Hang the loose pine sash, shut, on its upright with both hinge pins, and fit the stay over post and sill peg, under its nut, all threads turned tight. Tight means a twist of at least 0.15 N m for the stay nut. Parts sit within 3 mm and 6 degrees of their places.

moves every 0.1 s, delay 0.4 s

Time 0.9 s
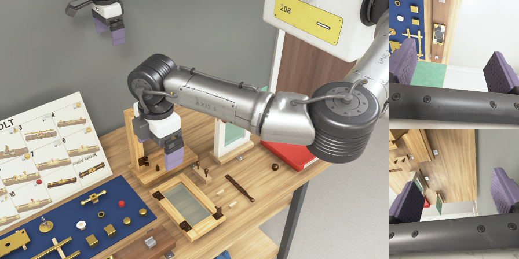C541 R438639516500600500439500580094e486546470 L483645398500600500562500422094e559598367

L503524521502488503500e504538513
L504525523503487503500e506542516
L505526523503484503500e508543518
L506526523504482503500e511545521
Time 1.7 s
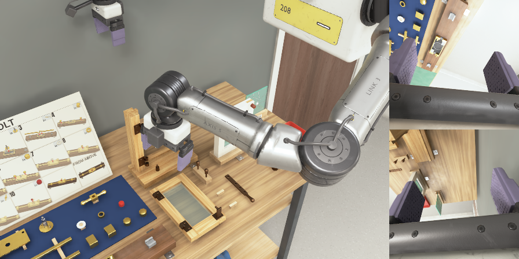C541 R438639516500600500439500580094e486546470 L485662413492600505582509444094e562624375

L517527512505471501500e527543533
L520527507505469500500e529540535
L522527504505468499500e531537536
L525527502504468497500e532533537
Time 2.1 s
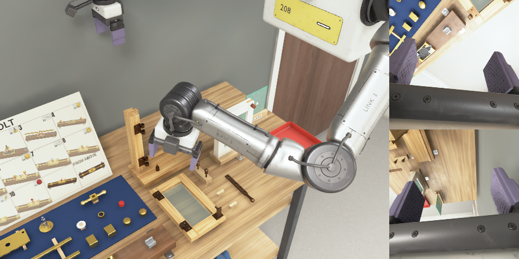C541 R438639516500600500439500580094e486546470 L489673421487599508596515475094e568643386

L528527499503467496500e532529537
L530527498502468496500e533525537
L533527496502469495500e533521535
L534525495501471494500e531517533
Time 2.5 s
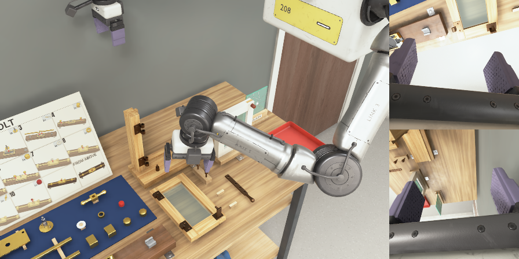C541 R438639516500600500439500580094e486546470 L498684424483598509597515520094e580660400

L534523495500472493500e529514531
L534521495500475493500e527511529
L532519496499478494500e525508526
L529516496499481494500e522505522
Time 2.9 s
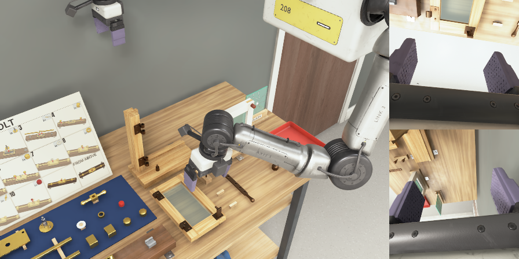C541 R438639516500600500439500580094e486546470 L510695423487599506579507561094e594671415

L525513497499484495500e518503518
L520510498499487496500e514502514
L515507499499491497500e510502510
L508504499499495498500
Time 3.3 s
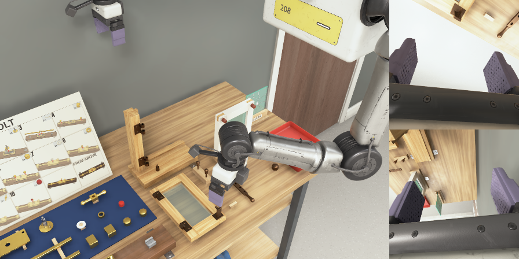C541 R438639516500600500439500580094e486546470 L524703421494600502553501585094e605675427

L503501499
hold
hold
hold
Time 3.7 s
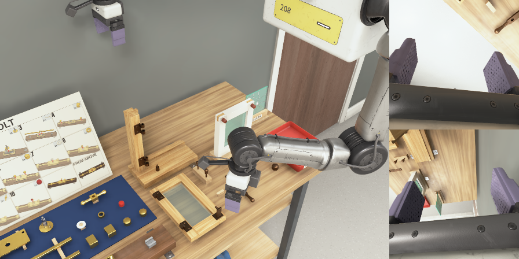C541 R438639516500600500439500580094e486546470 L532707420499600500538500592094e611676433

R508500500
R517500500
R530500499
R540500498
R549500498
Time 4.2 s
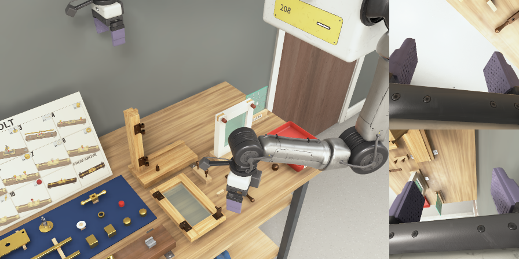C541 R438639516500600500439500580094e486546470 L532707420500600500538500593094e611676434

R553500498e525487489
R553500499e521481497
R550500499e517476504
R540500499e512477508
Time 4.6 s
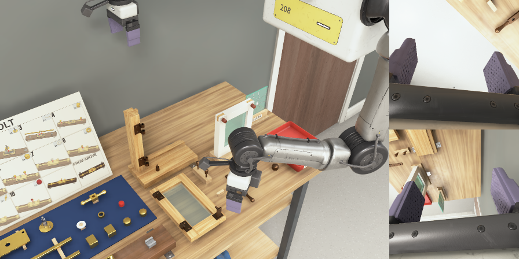C541 R451639516500600500439500580094e492544467 L532707420500600500538500593094e611676434

R529500499e507481510
R515500500e502488508
hold
hold
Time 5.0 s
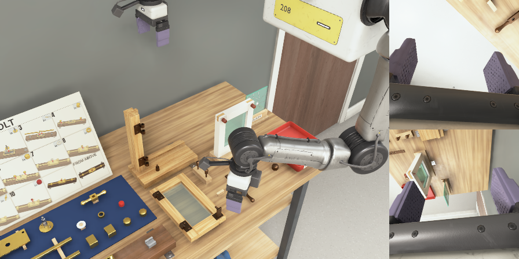C541 R472639516499600500439500580094e501536465 L532707420500600500538500593094e611676434

hold
B500500497
B500500487
B500500472
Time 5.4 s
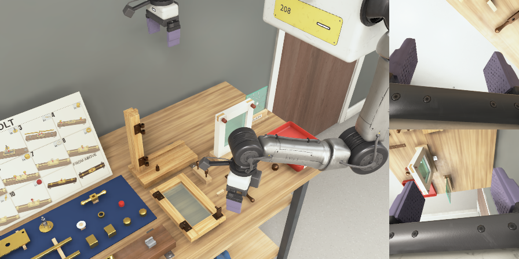C541 R478639516500600500439500580094e502531467 L532707420500600500538500593094e611677434

B500500456
B500500443
B500500434
B500500427
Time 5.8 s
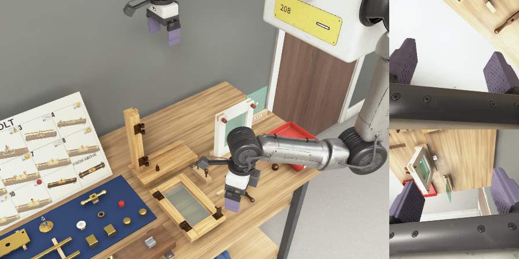C541 R478639518500600500441500581094e502531468 L531707421500600500540500592094e611677434

B500500424
B500500423
B500500426
B500500433
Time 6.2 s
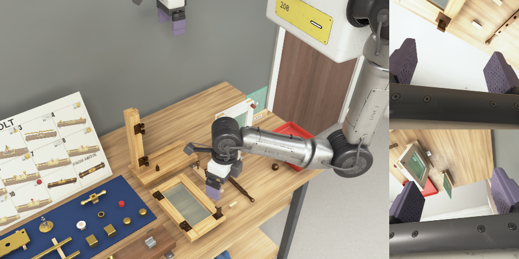C541 R484639536500600500455500589094e499531482 L520707432500600500555500584094e601677431

B500500443
B500500455
B500500468
B500500484
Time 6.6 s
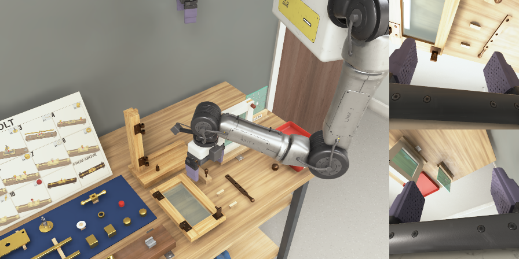C541 R496639558500600500476500597094e499531501 L508707448500600500571500570094e588677430

hold
hold
hold
hold
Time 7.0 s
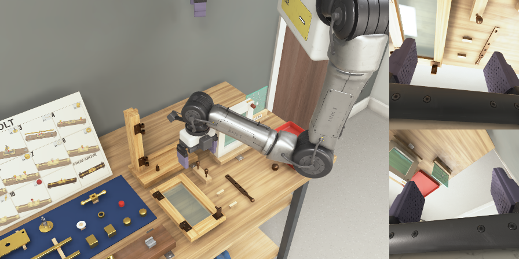C541 R504639568500600500487500599094e501531514 L503707458500600500579500561094e579677430

L502511492500500500460
L503522484500500500460
L504533476500500500460
L503536474500500500460
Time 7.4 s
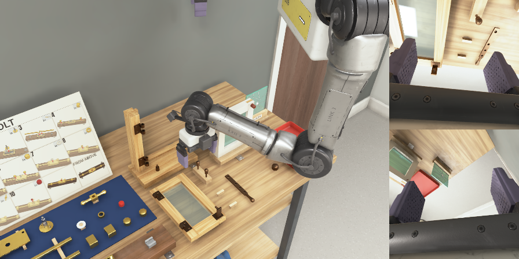C541 R504639568500600500487500599094e501531514 L503707458500600500579500561094e579677430

L503531477500500500461e507499485
L502521484e504499488
L500511493
L500504498
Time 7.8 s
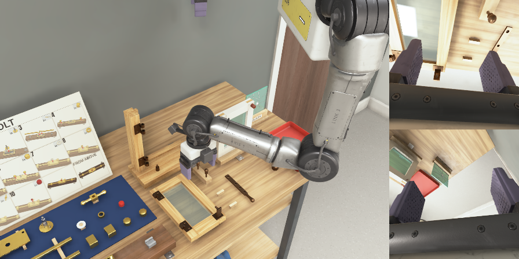C541 R504639568500600500487500599094e501531514 L504717451500600500579500561076e582677427

hold
hold
L499510500500500500496
L499521500
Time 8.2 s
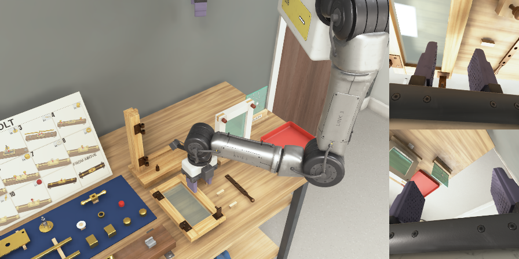C541 R504639568500600500488500599094e501531514 L505725445500600500579500561041e584676423

L500526500
L500523500
L500518500
L500512501
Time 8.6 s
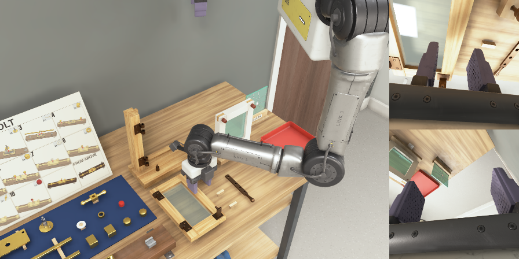C541 R504639568500600500488500599094e501531514 L505726445500600500579500561042e584676423

L500506500
hold
hold
L500500500500500500462
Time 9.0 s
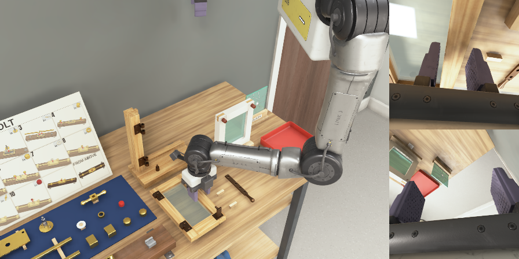C541 R504639568500600500488500599094e501531514 L505736445500600500579500561038e583676424

hold
hold
hold
hold
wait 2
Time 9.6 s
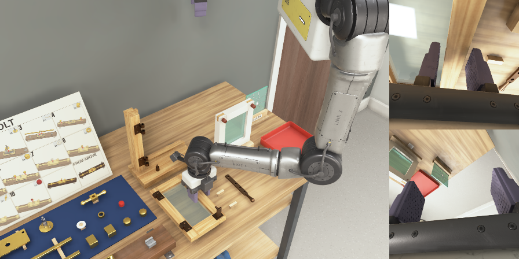C541 R504639568500600500488500599094e501531514 L505737445500600500579500561038e583676425

hold
L500487501
L499475502502500501500e504500495
L497465508508500507500e510499494
L495463515514500511500e517499497
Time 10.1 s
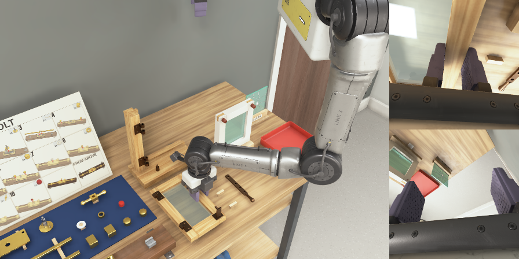C541 R504639568500600500488500599094e501531514 L505737445500600500579500561025e583676425

L494467522519500515500e521500501
L493474525521500517500e522500503
L493478525523500518500e523499503
L493478525523500518500e522498504
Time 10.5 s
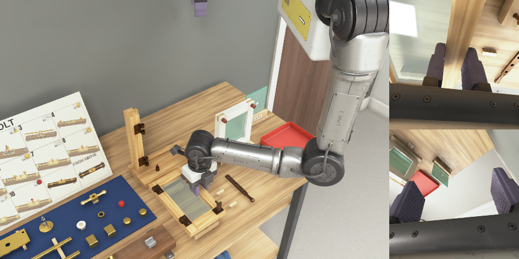C541 R504639568500600500488500599094e501531514 L505731446499600503579499561025e585676423

L493478525523500518500e520498504
L493477525523499518500e518498504
L494477526523499518500
L493477526523500518500
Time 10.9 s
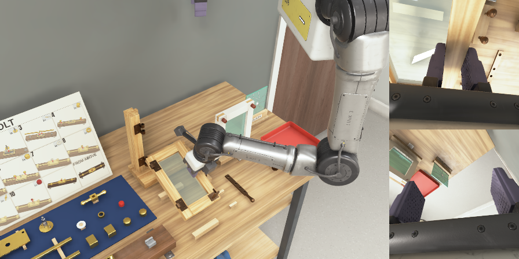C541 R504639568500600500488500599094e501531514 L502718456475591534580499561025e593676424

L492478528523500518500
L490479528523500518500
L490483528520499516500
L489487527517499513500
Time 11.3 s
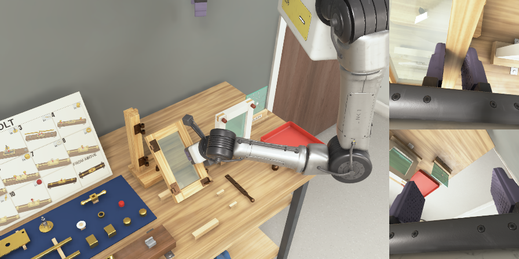C541 R504639568500600500488500599094e501531514 L499708467455566560580499561025e601675425

L486491532516500512500
L482495538515500512500
L481506536512500510500
L484516529509500508500
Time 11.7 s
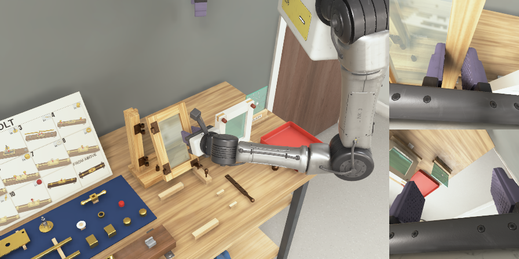C541 R504639568500600500488500599094e501531514 L495700478443532575580500561025e602675428

L491522516505500505500
L497521506
L501515500
L501508499
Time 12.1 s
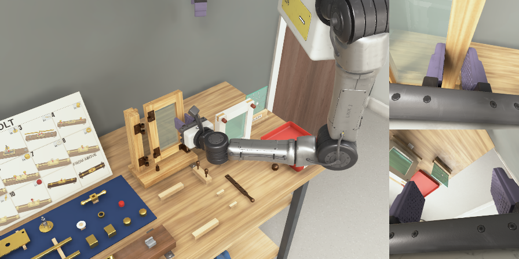C541 R504639568500600500488500599094e501531514 L489699492439506579579499561025e594676439

L499504500
L499503500
hold
hold
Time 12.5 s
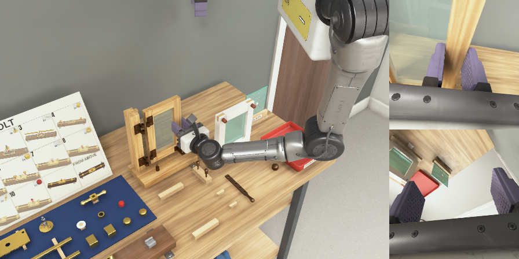C541 R504639568500600500487500599094e501531514 L487707496439500579579500561025e589676445

hold
L499502501500500501500
L498504501
L496503500
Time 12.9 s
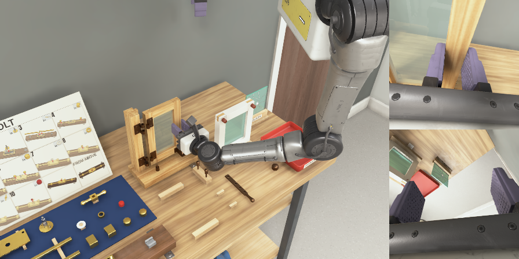C541 R504639568500600500488500599094e501531514 L486709496439500579579500561025e588676446

L495501498
L494500497
L493499497
L493499497500500501500
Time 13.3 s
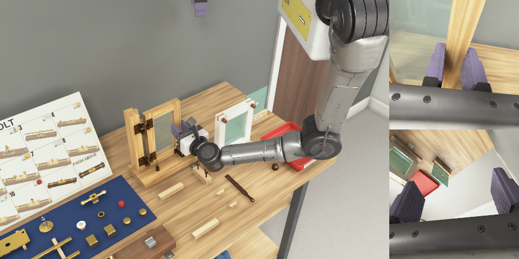C541 R504639568500600500488500599094e501531514 L486710496439500579579500561025e587676446

L495499498
hold
L499499500
L499500500
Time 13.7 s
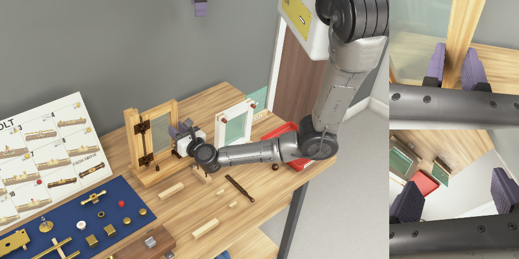C541 R504639568500600500488500599094e501531514 L484710495439500579579500561025e585676446

hold
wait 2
L500500500500500500512
hold
hold
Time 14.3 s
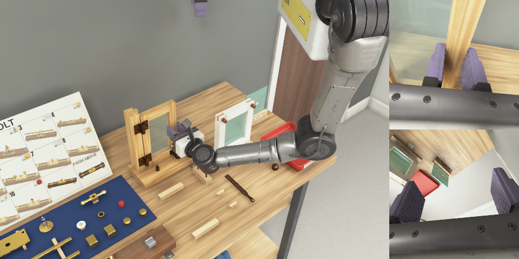C541 R504639568500600500488500599094e501531514 L483710495439500579579500561025e584676446

hold
hold
hold
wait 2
L507500490499500500500
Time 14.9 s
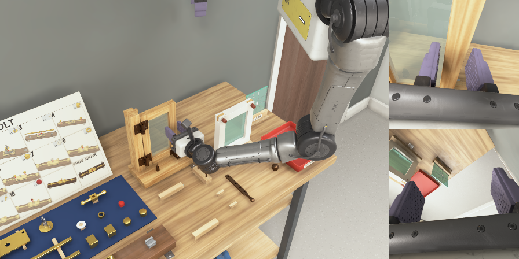C541 R504639568500600500488500599094e501531514 L483710495439500579579500561037e584676446

L516501479498500499490
L528508467494500496500
L536514462491500492500
L542521461487500490500
L545526463485500489500
L541529466486500489500
